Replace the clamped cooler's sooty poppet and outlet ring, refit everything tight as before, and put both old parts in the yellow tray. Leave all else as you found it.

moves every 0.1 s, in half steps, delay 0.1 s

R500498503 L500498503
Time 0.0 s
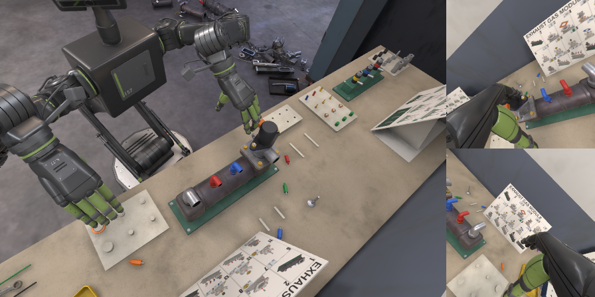C558 R446624297500600500576500435096t515488623i521606624m504606625r487607622l472604602e373626318 L521636361499600500424499565096t515512623i521394624m504394625r487393622l472396602e524619444

R500494503 L500494503
R499486504e500488500 L499486504e498488499
R499474504e498476499 L499474504e500476500
R499462504e498466499 L499464504e501464498
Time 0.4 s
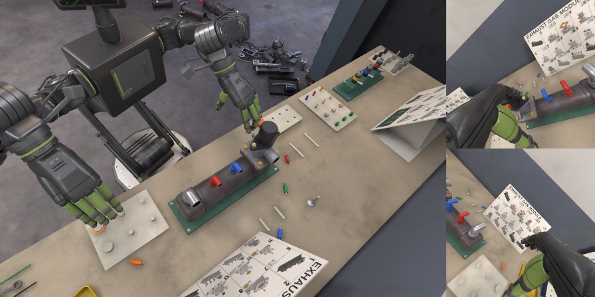C558 R446622297500600500576500435096t515488623i521606624m504606625r487607622l472604602e373625318 L521634361499600500424499565096t515512623i521394624m504394625r487393622l472396602e524618444

R500454503e500458500 L500456503e500458497
R500446503e504452501 L500446503e497452497
R500444503e504452501 L499444502e495452496
R499450504e502456501 L497452503e497456497
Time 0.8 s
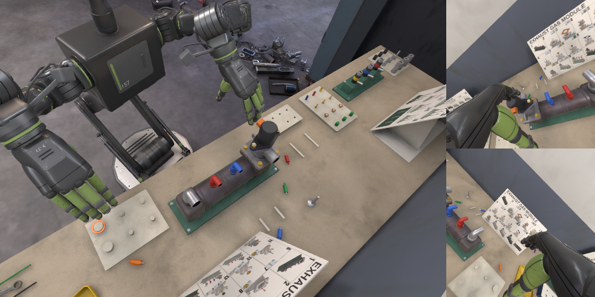C558 R446612297500600500576500435096t515488623i521606624m504606625r487607622l472604602e373616318 L521624361499600500424499565096t515512623i521394624m504394625r487393622l472396602e524609444

R499460504e500462500 L499460504e500462500
R500460503e500464500 L500460503e500462500
R500460503e500462500 L500460503e501462498
R499458504e500460500 L500460503e501460498
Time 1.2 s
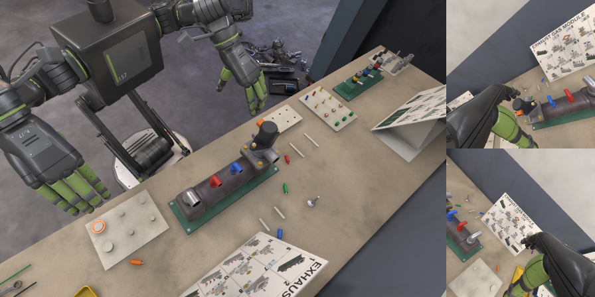C558 R446603297500600500576500435096t515488623i521606624m504606625r487607622l472604602e374606318 L521615361499600500424499565096t515512623i521394624m504394625r487393622l472396602e523599444

R499452504e500458500 L499454504e498458499
R499456504e500460500 L499456504e498460499
R499460504e500462500 L499460504e498462499
R499462502e500466500 L500464503e501464498
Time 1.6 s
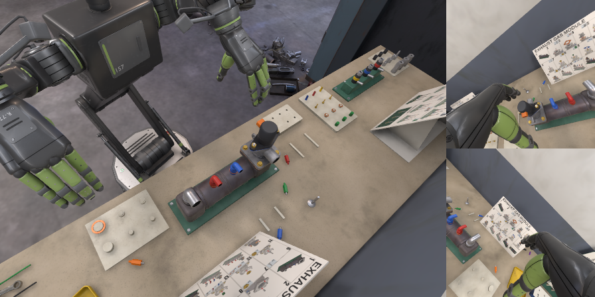C558 R446593297500600500576500435096t515488623i521606624m504606625r487607622l472604602e373595318 L521605361499600500424499565096t515512623i521394624m504394625r487393622l472396602e523588444

R500460503e501462498 L500460503e501462498
R500454503e500458500 L500454503e500458497
R499454504e500458500 L499456504e498458499
R499458504e500462500 L499460504e500462500
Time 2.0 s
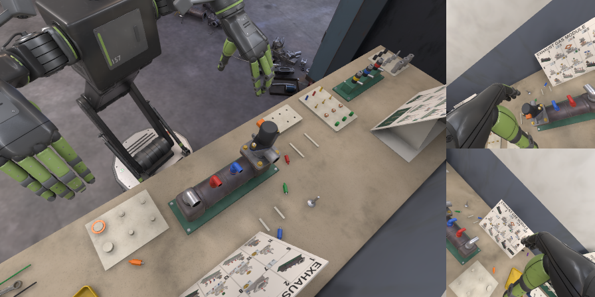C558 R446585297500600500576500435096t515488623i521606624m504606625r487607622l472604602e373589318 L521597361499600500424499565096t515512623i521394624m504394625r487393622l472396602e523582444

R499466504e498466499 L499466504e503466500
R499476504e494472498 L499476504e503472500
R500488503 L500488503
hold
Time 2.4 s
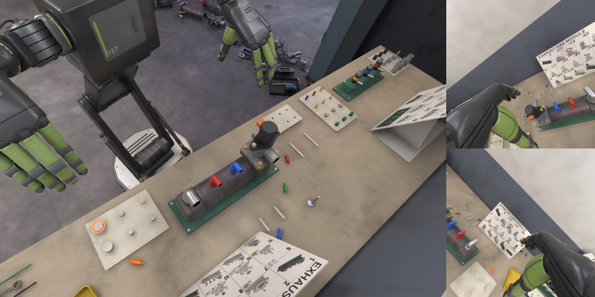C558 R446579297500600500576500435096t515488623i521606624m504606625r487607622l472604602e373581318 L521591361499600500424499565096t515512623i521394624m504394625r487393622l472396602e524574444

hold
hold
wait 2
L497498503
L494500501497502503500
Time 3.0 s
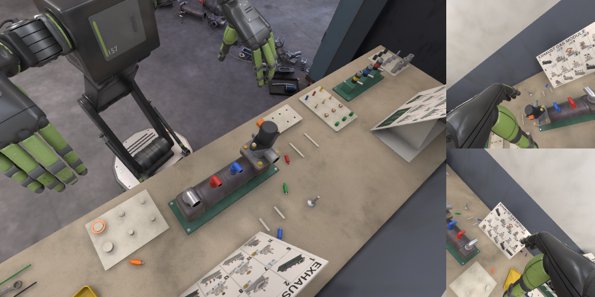C558 R446579297500600500576500435096t515488623i521606624m504606625r487607622l472604602e373581318 L521591361499600500424499565096t515512623i521394624m504394625r487393622l472396602e524573444

L490504497494502508500
L487506494491504514500e506508502
L480508489491506518500e506506505
L474508487487506523500e507508508
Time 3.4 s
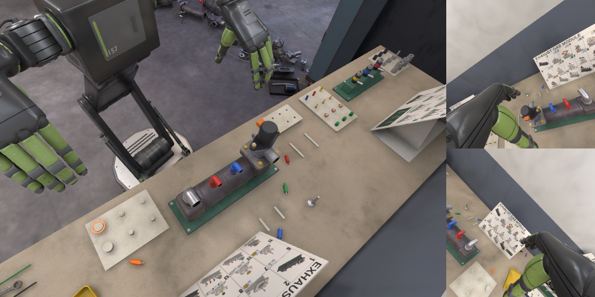C558 R446579297500600500576500435096t515488623i521606624m504606625r487607622l472604602e373580318 L518592359492600496426496567096t515512623i521394624m504394625r487393622l472396602e525575445

L469508485483506527500e510514510
L461506484481508533500e512520510
L455502482479508542500e513518513
L453496482477506548500e513518516
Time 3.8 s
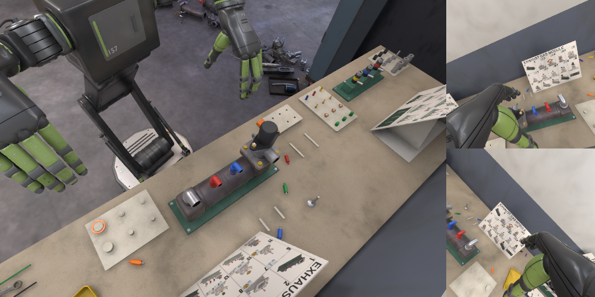C558 R446579297500600500576500435096t515488623i521606624m504606625r487607622l472604602e373581318 L509594354469594485431489572096t515512623i521394624m504394625r487393622l472396602e528578448

L449486484476504552500e515524517
L446478487475502560500e516530518
L449466490473500565500e516530521
L457454493473496571500e515528523
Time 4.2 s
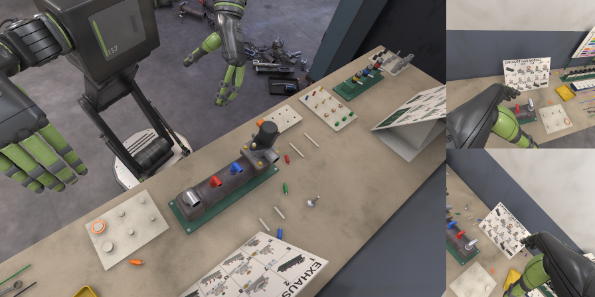C558 R446579297500600500576500435096t515488623i521606624m504606625r487607622l472604602e373581318 L497590350433568471441474577096t515512623i521394624m504394625r487393622l472396602e531584452

L467440496476494578500e514528524
L482430501476492584500e514530524
L502420504477488589500e514534527
L522416510480486595500e513536531
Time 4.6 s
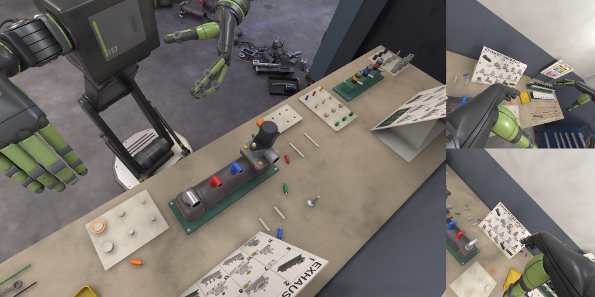C558 R446579297500600500576500435096t515488623i521606624m504606625r487607622l472604602e373581318 L490574348410513459458457580096t515512623i521394624m504394625r487393622l472396602e534590458

R499498504 L547416515484484600500e512536533
L570420521486480607500e511534534
L584424530491482613500e509534536
L588434540494488621500
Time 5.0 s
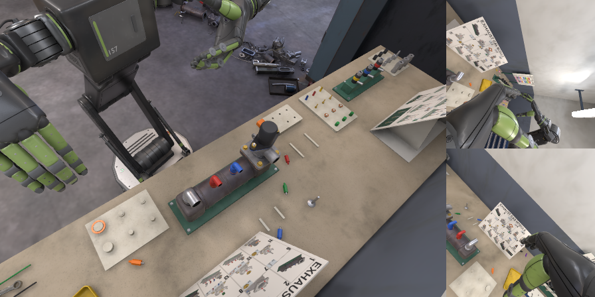C558 R446579297500600500576500435096t515488623i521606624m504606625r487607622l472604602e373581318 L503554350435443450487443581096t515512623i521394624m504394625r487393622l472396602e537597466

L578448547499498622500
L562464550501506617500
L549476550500512611500
L548488549499516610500e500512531
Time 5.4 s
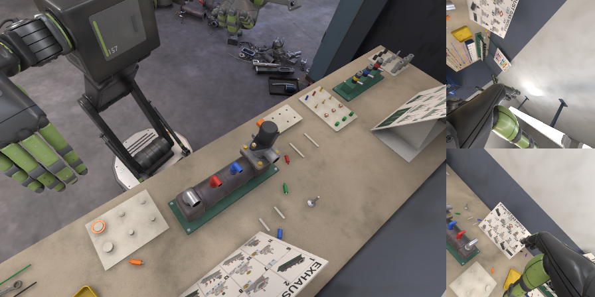C558 R446579297500600500576500435096t515488623i521606624m504606625r487607622l472604602e372581318 L520543358496415448531450581096t515512623i521394624m504394625r487393622l472396602e537600473

L549502547496516610500e500514531
L555516547494512616500e499508533
L563536549494508621500e498506534
L569560548495504624500e497510536
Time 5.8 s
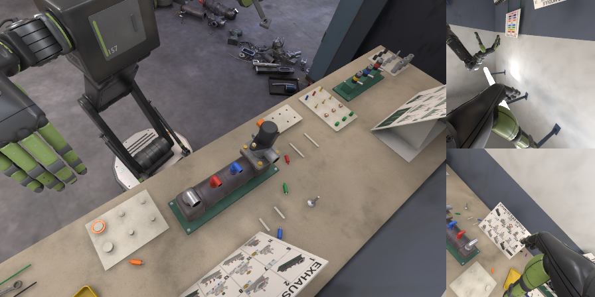C558 R446579297500600500576500435096t515488623i521606624m504606625r487607622l472604602e373581318 L534545368557438446566495575096t515512623i521394624m504394625r487393622l472396602e537601480

L566574548496496623500e496506533
Re500500500 L558588547499490615500e496504530
L543594548503486605500e495502529
L529598550506482595500
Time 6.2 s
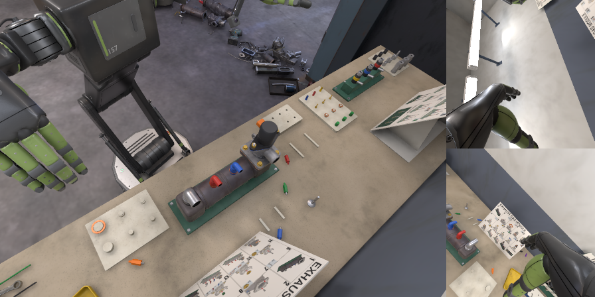C558 R446579297500600500576500435096t515488623i521606624m504606625r487607622l472604602e372580318 L549564378585507448542550576096t515512623i521394624m504394625r487393622l472396602e537603488

L517594552509480587500
L503592554513478580500
L492584555513478573500
L482578555514478565500
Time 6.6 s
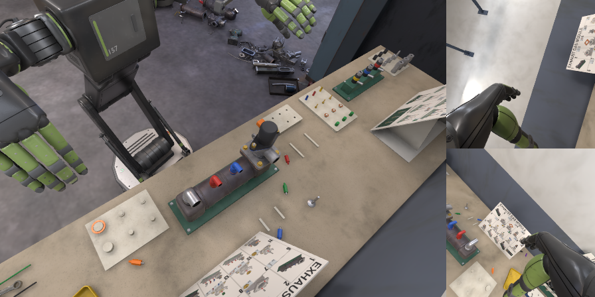C558 R446579297500600500576500435096t515488623i521606624m504606625r487607622l472604602e372581318 L553590391564568465487555583096t515512623i521394624m504394625r487393622l472396602e535604495

L476570555513478560500
L472560554516480554500
L470550553516482547500
L469542547516482541500
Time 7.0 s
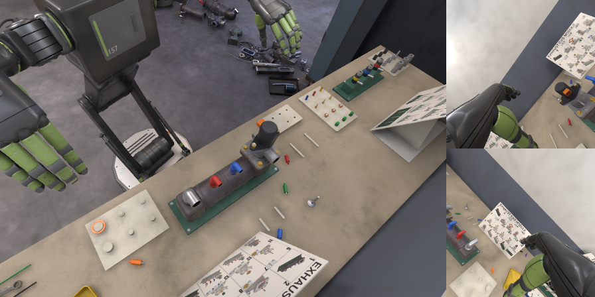C558 R446579297500600500576500435096t515488623i521606624m504606625r487607622l472604602e372581318 L547605402536591480457535583096t515512623i521394624m504394625r487393622l472396602e534604498

L470534543515484535500
L473526540513488528500
L477520535512490523500
L479516529511490519500
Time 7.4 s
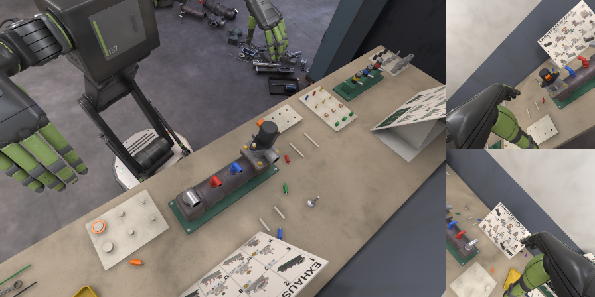C558 R446579297500600500576500435096t515488623i521606624m504606625r487607622l472604602e372581318 L539614413509599494440510579096t515512623i521394624m504394625r487393622l472396602e533604502

L482510522507492513500
L489504514504496508500
L495500509502498504500
hold
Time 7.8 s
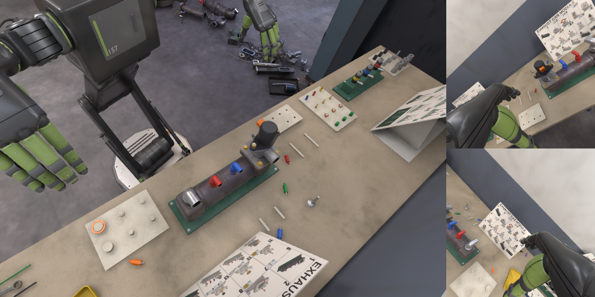C558 R446579297500600500576500435096t515488623i521606624m504606625r487607622l472604602e372581318 L536616417501600499436501577096t515512623i521394624m504394625r487393622l472396602e533604503

L499498502
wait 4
L497498503
hold
L497496503
hold
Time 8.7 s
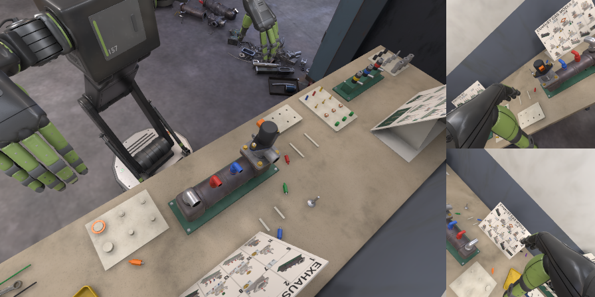C558 R446579297500600500576500435096t515488623i521606624m504606625r487607622l472604602e372581318 L536616417500600500436500576096t515512623i521394624m504394625r487393622l472396602e533604503

hold
hold
R500498503
R502500507503500497500
R508502512506498492500
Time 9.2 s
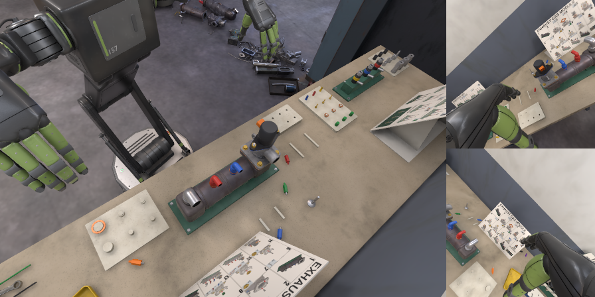C558 R447579297500600500576500435096t515488623i521606624m504606625r487607622l472604602e373581318 L536616417500600500436500576096t515512623i521394624m504394625r487393622l472396602e533604503

R512506517510498490500
R517508524514496489500
R522508530521496484500
R524508540526496480500e488514498
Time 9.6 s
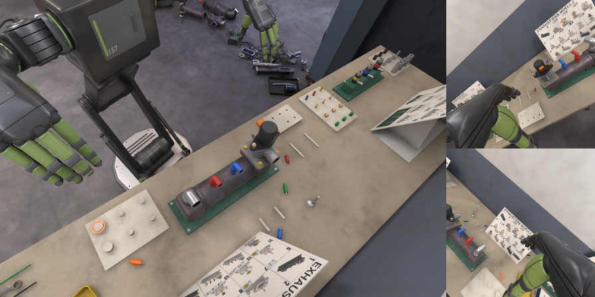C558 R451581303510599512578500437096t515488623i521606624m504606625r487607622l472604602e372583317 L536616417500600500436500576096t515512623i521394624m504394625r487393622l472396602e533604503

R525506546530496478500e482512501
R525504551537496476500e482516501
R526500560544498474500e479520501
R524494566551500475500
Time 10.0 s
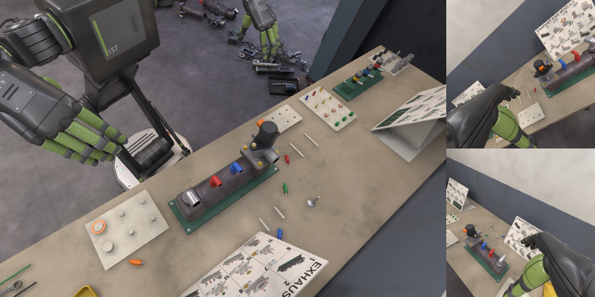C558 R458582315527588538579503439096t515488623i521606624m504606625r487607622l472604602e367587318 L536616417500600500436500576096t515512623i521394624m504394625r487393622l472396602e533604503

R521486569558500473500
R516478569567502474500
R510466567574502475500e473522504
R505456561582504479500e472522506
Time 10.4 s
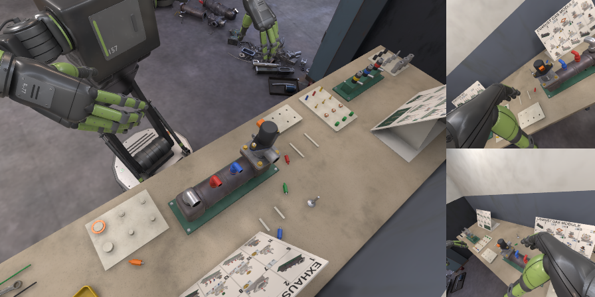C558 R463577329540559570580514442096t515488623i521606624m504606625r487607622l472604602e364591318 L536616417500600500436500576096t515512623i521394624m504394625r487393622l472396602e533604503

R500446551589506482500e471522507
R495440537597506486500e470524509
R489436520603508491500e468524510
R487438500609508496500e466520514
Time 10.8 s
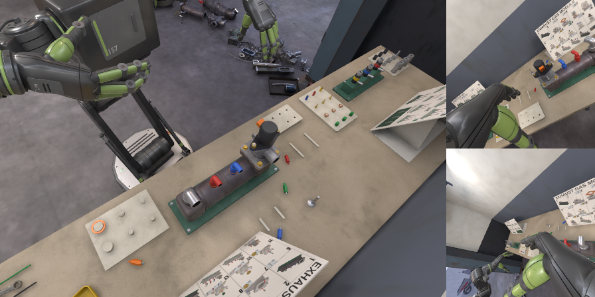C558 R463561339549487586581543460096t515488623i521606624m504606625r487607622l472604602e356597320 L536616417500600500436500576096t515512623i521394624m504394625r487393622l472396602e533604503

R486444479613508497500 L499498502
R486456457617508502500
R493462442621506506500
R509456432621504503500
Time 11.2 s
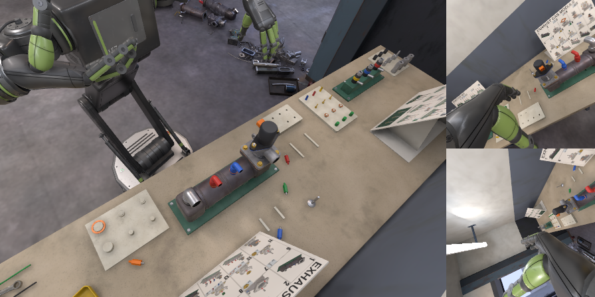C558 R461548329554427541580560503096t515488623i521606624m504606625r487607622l472604602e348601323 L536616417500600500436500576096t515512623i521394624m504394625r487393622l472396602e533604503

R522458428621504500500
R529474426621502500500
R528496427622498501500
R526520433622498501500
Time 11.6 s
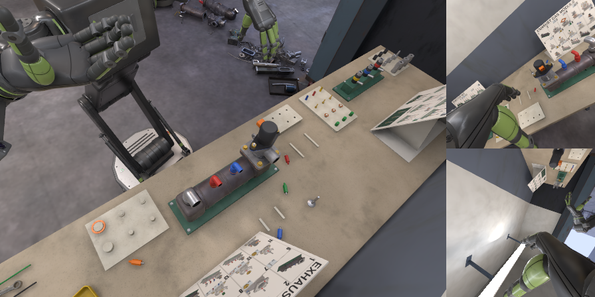C558 R467543309554423465580534550096t515488623i521606624m504606625r487607622l472604602e353600321 L536616417500600500436500576096t515512623i521394624m504394625r487393622l472396602e533604502

R524542442620500502500e528504487
R525562453617500502500e527500489
R521574468615502501500
R518586484613504504500
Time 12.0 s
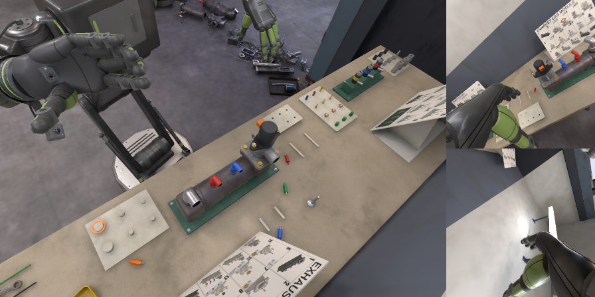C558 R472555297554470421580489559096t515488623i521606624m504606625r487607622l472604602e357601319 L536616417500600500436500576096t515512623i521394624m504394625r487393622l472396602e533604503

R514592499607508507500
R508594512601510509500
R501594524594514511500
R494590533587518514500
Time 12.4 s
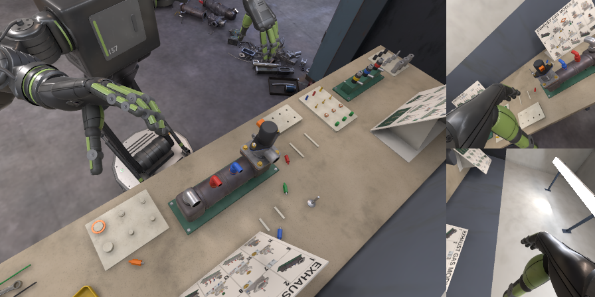C558 R474579297548539422584455529096t515488623i521606624m504606625r487607622l472604602e363601317 L536616417500600500436500576096t515512623i521394624m504394625r487393622l472396602e533604503

R487582541578520514500
R482576545571520517500
R478568546566522517500e521508494
R475558547557522518500e525508495
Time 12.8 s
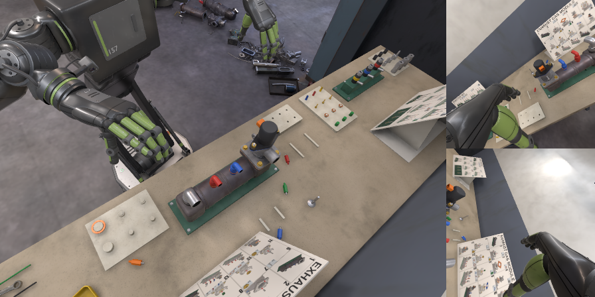C558 R470601309529585456591461485096t515488623i521606624m504606625r487607622l472604602e368602315 L536616417500600500436500576096t515512623i521394624m504394625r487393622l472396602e533604503

R474550545549520519500e521502496
R473542543540520520500e517502495
R473536537535518520500e519506495
R475528534530516517500
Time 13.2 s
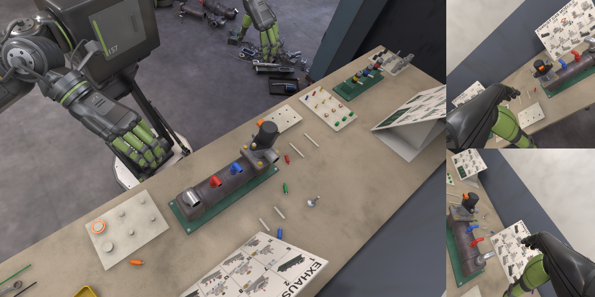C558 R464612319512598484591483461096t515488623i521606624m504606625r487607622l472604602e372603314 L536616417500600500436500576096t515512623i521394624m504394625r487393622l472396602e533604503

R476520530524514515500
R478516524517512514500
R483512517512510510500
R489506514508506506500
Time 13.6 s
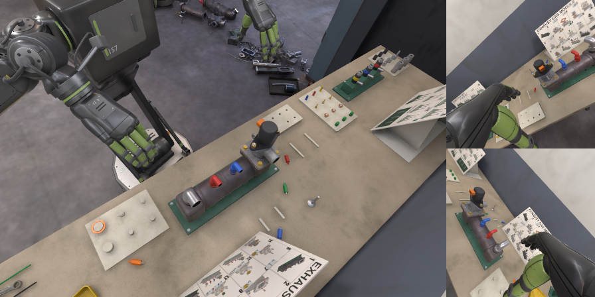C558 R460616324502600498587497451096t515488623i521606624m504606625r487607622l472604602e374603314 L536616417500600500436500576096t515512623i521394624m504394625r487393622l472396602e533604503

R494502508505502504500
hold
hold
hold
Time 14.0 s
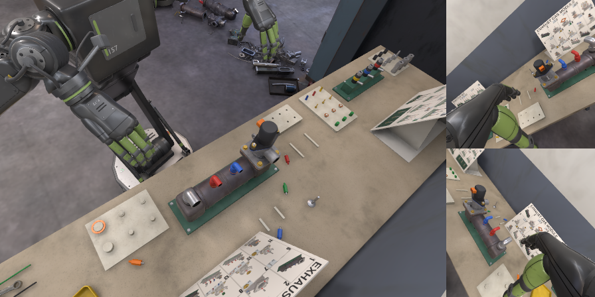C558 R459617325500600500587500450096t515488623i521606624m504606625r487607622l472604602e374603314 L536616417500600500436500576096t515512623i521394624m504394625r487393622l472396602e533604503

hold
R497498503
R497496503
R496496502
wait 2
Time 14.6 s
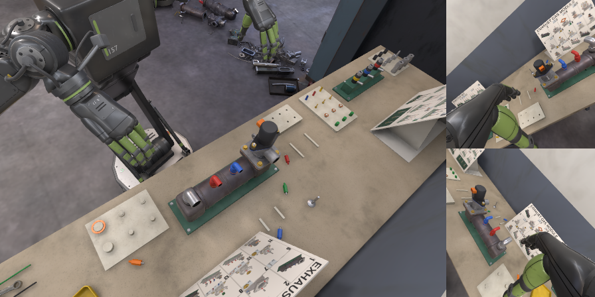C558 R459616325500600500587500450096t515488623i521606624m504606625r487607622l472604602e374603314 L536616417500600500436500576096t515512623i521394624m504394625r487393622l472396602e533604503

hold
B502502498
B507509494
B514520487
B522530480
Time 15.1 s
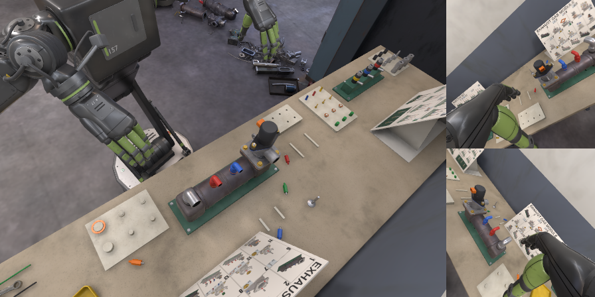C558 R459616325501600500586499449096t515488623i521606624m504606625r487607622l472604602e377603316 L537616416501600500436501577096t515512623i521394624m504394625r487393622l472396602e539604502

B528538475
B533544471
B536548468
B538549466
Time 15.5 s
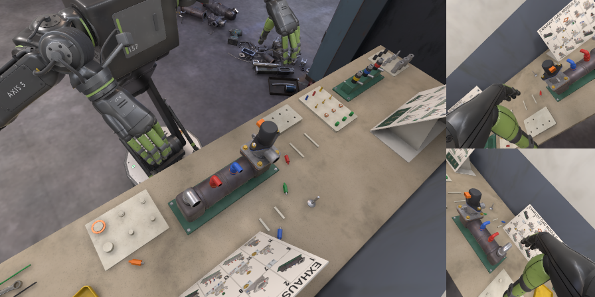C558 R470616327500600500583500444096t515488623i521606624m504606625r487607622l472604602e386603322 L555616413500600500442500581096t515512623i521394624m504394625r487393622l472396602e558604498

B538549466
B537547467
B533543470
B528537474
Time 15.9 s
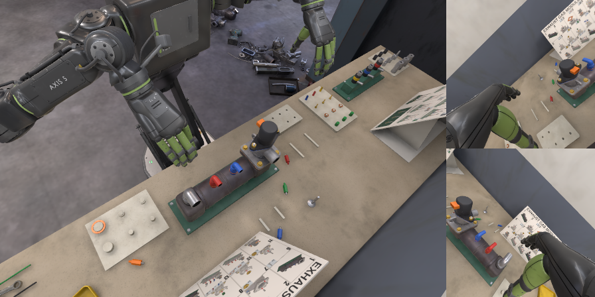C558 R487616327500600500575500434096t515488623i521606624m504606625r487607622l472604602e403603333 L581617402500600500452500588096t515512623i521394624m504394625r487393622l472396602e597604485

B521529480
B515520486
B507510493
hold
